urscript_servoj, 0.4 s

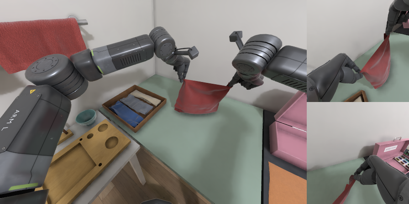R joints 115 40 -88 98 55 -102 128, 626 -243 1009, 46 13 -88, 35 -94 4, 0, tips 14 42 125, 18 51 126, 6 45 63, -10 43 56, -22 42 51. L joints 117 19 -91 77 85 -57 33, 637 -24 1010, 10 -13 -99, -84 52 -16, 0, tips 17 -39 125, 16 -52 126, 7 -45 63, -10 -43 56, -22 -42 51. Torso joints 174. Base. Head 12 32. Camera 172 17 1262, 73 17 -66, 20 -98 -4
servoj([2.0138, 0.7014, -1.5381, 1.7037, 0.9600, -1.7799, 2.2328]) # right
rq_move(255) # right
set_thumb([0.014, 0.042, 0.125]) # right
set_index([0.018, 0.051, 0.126]) # right
set_middle([0.006, 0.045, 0.063]) # right
set_ring([-0.010, 0.043, 0.056]) # right
set_little([-0.022, 0.042, 0.051]) # right
servoj([2.0464, 0.3403, -1.5799, 1.3456, 1.4754, -0.9873, 0.5696]) # left
rq_move(255) # left
set_thumb([0.017, -0.039, 0.125]) # left
set_index([0.016, -0.052, 0.126]) # left
set_middle([0.007, -0.045, 0.063]) # left
set_ring([-0.010, -0.043, 0.056]) # left
set_little([-0.022, -0.042, 0.051]) # left
set_torso([0.174])
set_base([0.000, 0.000, 0.0000])
set_head([0.2021, 0.5502])

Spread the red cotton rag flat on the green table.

servoj([1.9339, 0.7861, -1.5449, 1.9259, 0.9507, -1.8283, 2.3715]) # right
set_thumb([0.017, 0.065, 0.116]) # right
set_index([0.021, 0.029, 0.115]) # right
set_ring([-0.011, 0.043, 0.056]) # right
set_little([-0.021, 0.041, 0.052]) # right
servoj([2.0144, 0.4237, -1.6373, 1.5899, 1.3761, -0.9563, 0.7199]) # left
set_thumb([0.017, -0.064, 0.115]) # left
set_index([0.021, -0.028, 0.115]) # left
set_middle([0.007, -0.044, 0.063]) # left
set_little([-0.021, -0.041, 0.052]) # left
set_torso([0.175])
set_base([0.000, 0.000, -0.0001])
